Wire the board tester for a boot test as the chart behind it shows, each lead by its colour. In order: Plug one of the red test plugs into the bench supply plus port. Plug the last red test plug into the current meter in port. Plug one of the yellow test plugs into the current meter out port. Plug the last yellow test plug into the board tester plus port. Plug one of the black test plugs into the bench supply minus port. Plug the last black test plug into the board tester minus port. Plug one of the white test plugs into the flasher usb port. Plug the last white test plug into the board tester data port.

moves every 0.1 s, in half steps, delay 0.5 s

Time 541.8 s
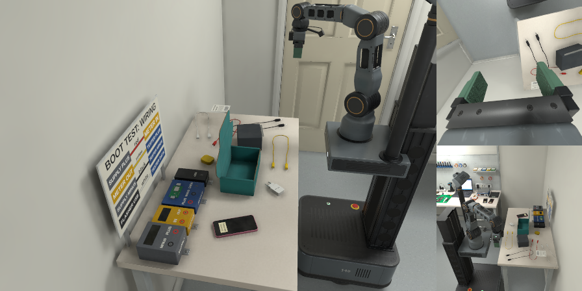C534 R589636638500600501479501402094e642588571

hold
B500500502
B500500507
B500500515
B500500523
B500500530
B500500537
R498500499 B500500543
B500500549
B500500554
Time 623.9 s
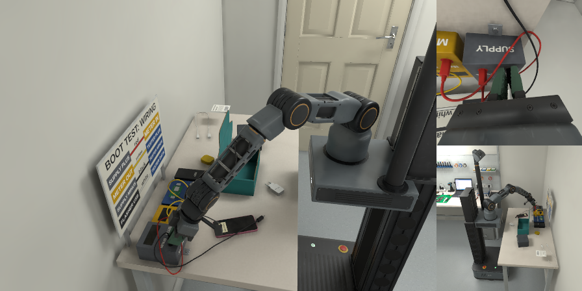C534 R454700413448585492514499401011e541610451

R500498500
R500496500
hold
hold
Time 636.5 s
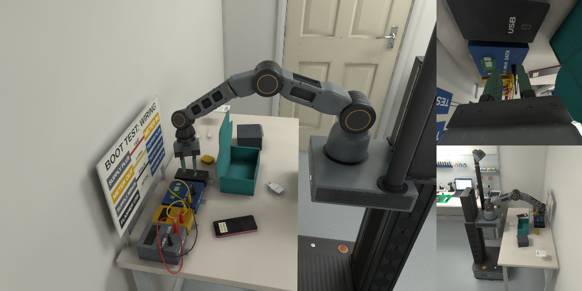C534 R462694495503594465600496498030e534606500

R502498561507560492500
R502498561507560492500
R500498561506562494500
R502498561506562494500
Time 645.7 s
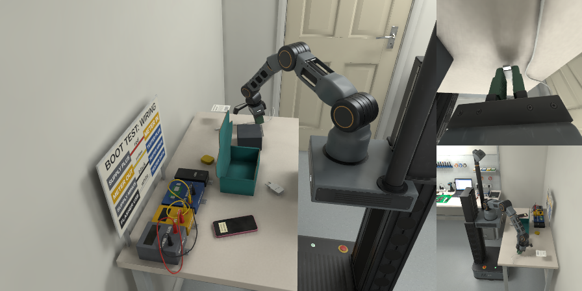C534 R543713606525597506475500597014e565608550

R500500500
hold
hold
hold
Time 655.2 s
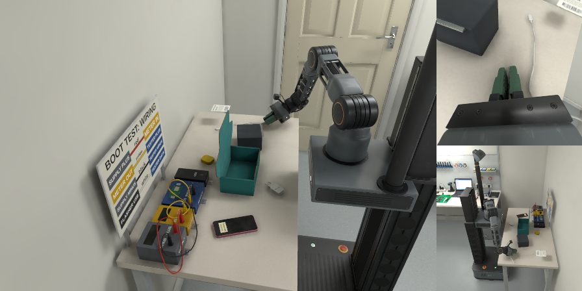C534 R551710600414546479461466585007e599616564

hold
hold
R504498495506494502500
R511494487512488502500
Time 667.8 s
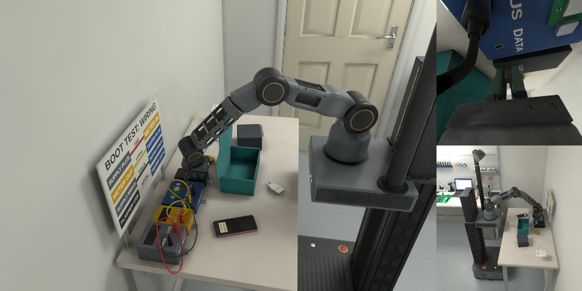C534 R470706499507591542402498521014e533607483

hold
hold
hold
hold
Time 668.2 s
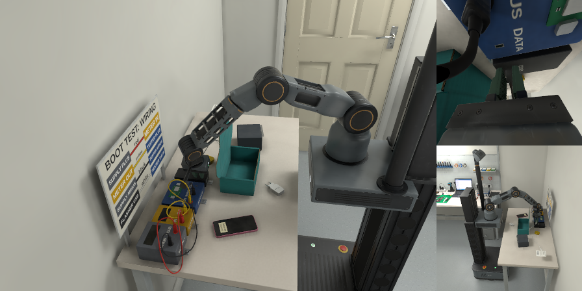C534 R470706499507591541402498521014e533607483

hold
hold
hold
R497478495499498502497
R496450492496500507500
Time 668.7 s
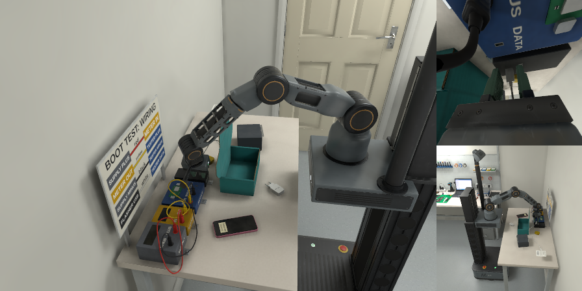C534 R470705499507591541402498521029e533606483

R498420499486508517500
R499406516474520523500
R501418544467532525500
R501442570466540527500
R502468580466542527500
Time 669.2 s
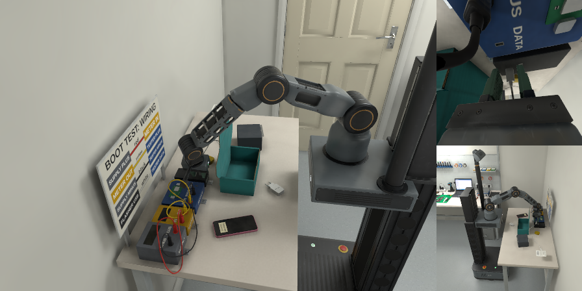C534 R470702499506591540402497521029e535602483

R503480585468544528500
R503488585471544526500
R502494580473544527500
R500494580476546528500
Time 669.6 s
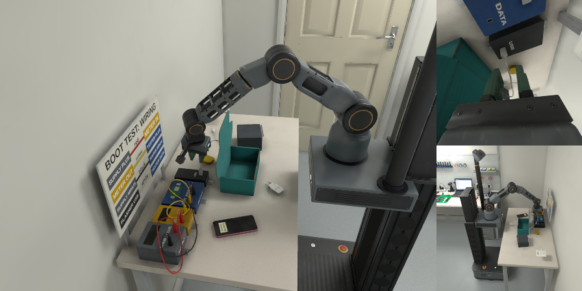C534 R470684505495597522409486540026e544587492

R498494579480548529500
R498496579482550530500
R501498578484550531500
R505500579487552529500
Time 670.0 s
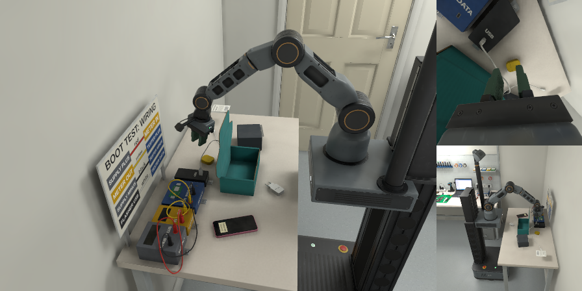C534 R470680523478598503431482570026e550583505

R509502578488554526500
R513508578491554522500
R515512580493556521500
R517516579497558518500
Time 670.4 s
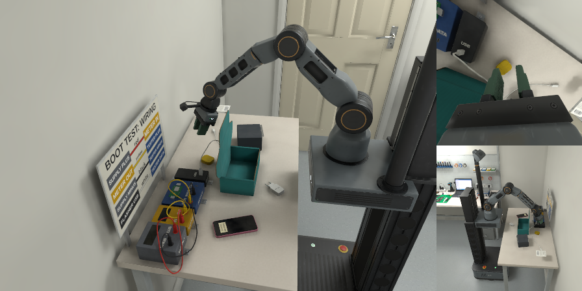C534 R470679541457590501466483592026e554582513

R518518575498556514500
R514514550500540508500
R506510529501522504500
R501504517501512503500
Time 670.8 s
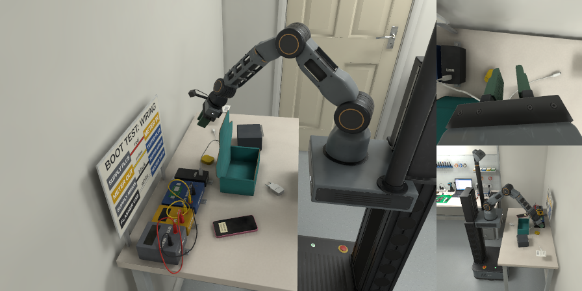C534 R473680558444582515508488599026e555583519

R500502515501512503500
R502504515499512502500
R502506515499512502500
R503504516499512502500
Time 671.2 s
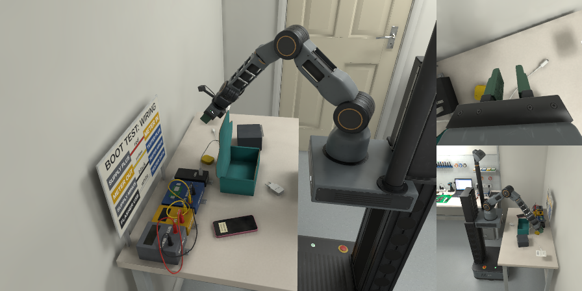C534 R476684571446577533542491590026e555586522

R503502516500510500500
R503504516500510500500
R503506518500514500500
R507516538497530501500
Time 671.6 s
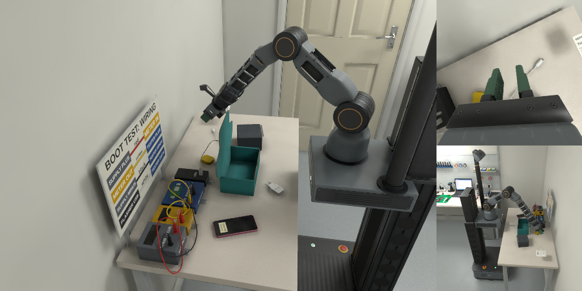C534 R477685575448576538550492586026e554587522

R513530565495548503500
R517544581492558504500
R515554578492558504500
R514560563491552501500
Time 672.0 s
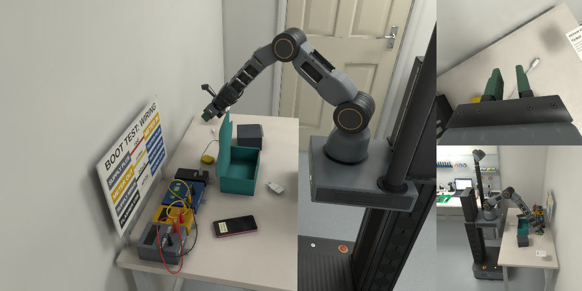C534 R478686578450576542558493581026e553589523

R509564545489544501500
R506556527489528501500
R504546514494514500500
R501526504
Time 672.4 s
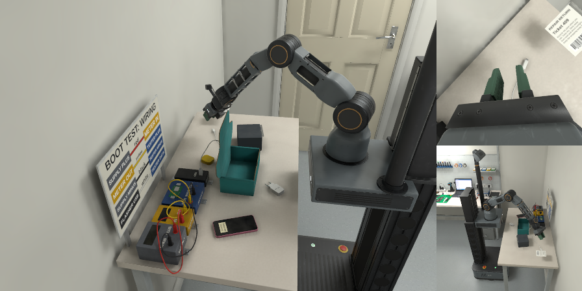C534 R481693592466577554583497556026e549600529

hold
R498498499500500500500
hold
hold
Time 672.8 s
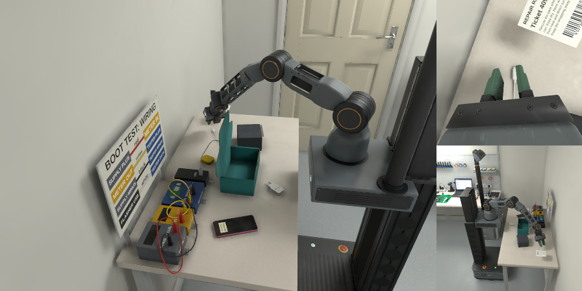C534 R483706600481581555595500532026e545613533

R504506499500508500500
R506512500498516499500
R506516500498518499500
R506516500498516499500
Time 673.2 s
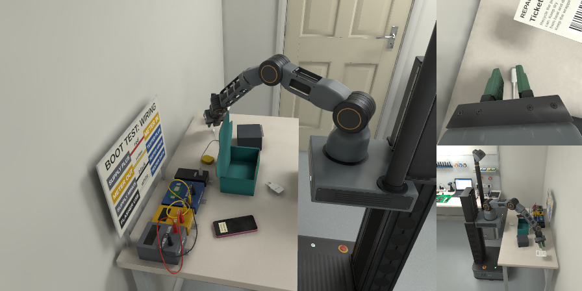C534 R483708600482581555595500531026e545614533

R506518500500510500500
R503522499
R500520500
R500514500
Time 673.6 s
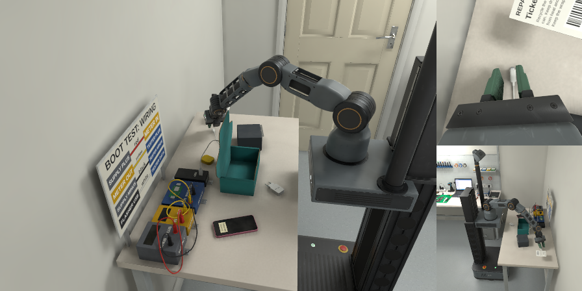C534 R484710600486582556597500524026e544616533

R500508500
hold
hold
R500498500500500500473
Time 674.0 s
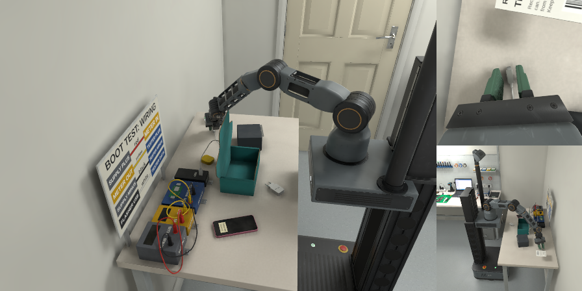C534 R485714600490582556598500518026e543619533

hold
hold
hold
hold
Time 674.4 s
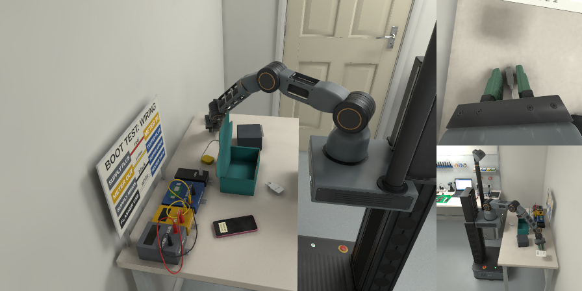C534 R485716600490582556598500518026e543621533

hold
hold
hold
hold
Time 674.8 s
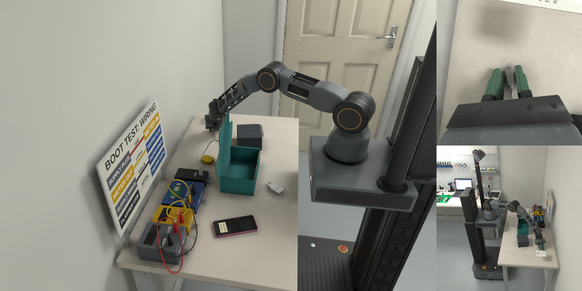C534 R485715600490582556598500518015e543620533

hold
R490482486500496500500
R479464473502490501500
R475464467504470501500
R475478467504450501500
R474486469503440503500
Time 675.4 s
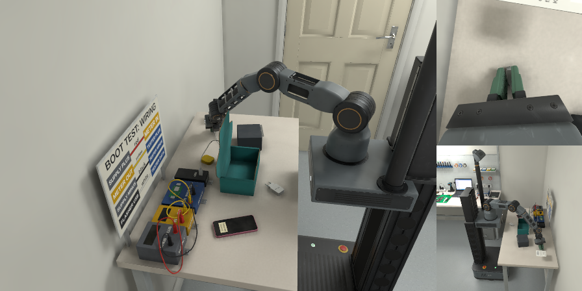C534 R485715600490582556598500518012e543620533

R475490467503438505500
R477492468503438505500
R479494466502436507500
R481494467500438506500
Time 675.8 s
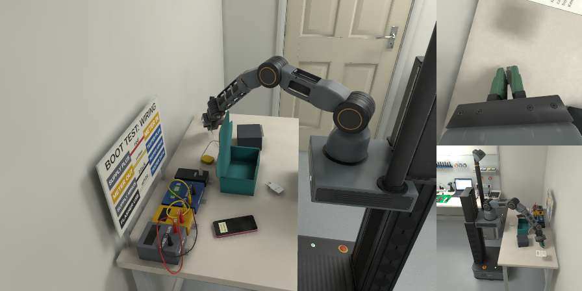C534 R479709594477581555592500539012e543612531

R481496467500438506500
R482498465498438506500
R482498463498438506500
R483498461501438504500
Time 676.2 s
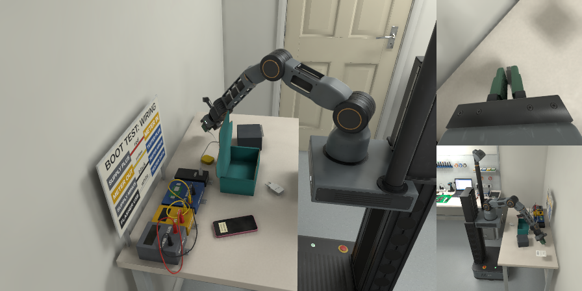C534 R475707588455579542569501573012e546608531

R483498461501438503500
R482500459502438501500
R481500454504438499500
R479502445506438495500
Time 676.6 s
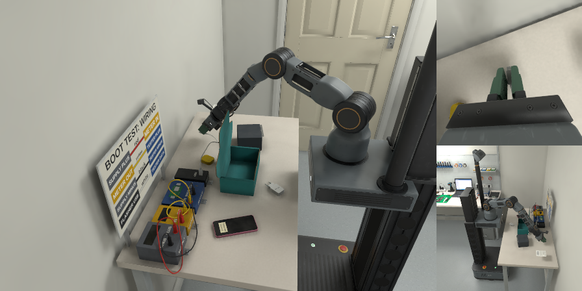C534 R470706579436576512523504597012e548609535

R477506440509440492500
R476510438509448490500
R477512440507458492500
R482512450504472495500
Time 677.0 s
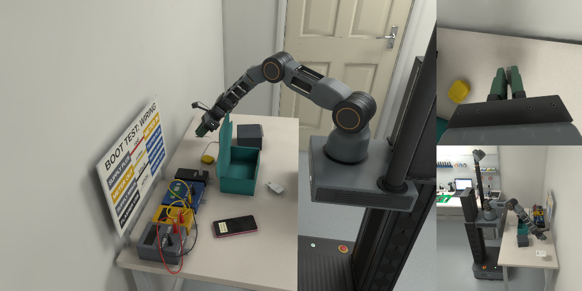C534 R465706570437576482476502597012e547614537

R487514462503484497500
R491518481
R496522492
R498520499
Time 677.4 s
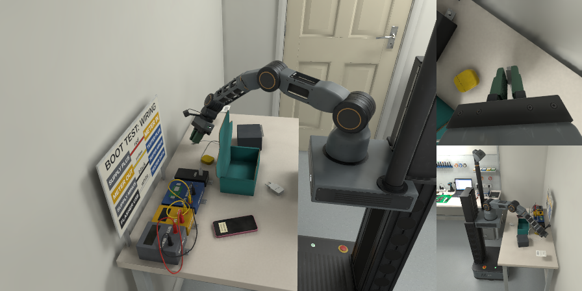C534 R461708559451580466443500582012e543620534

R499514502
R500510500
R500506500500500500510
R500504500500500500505
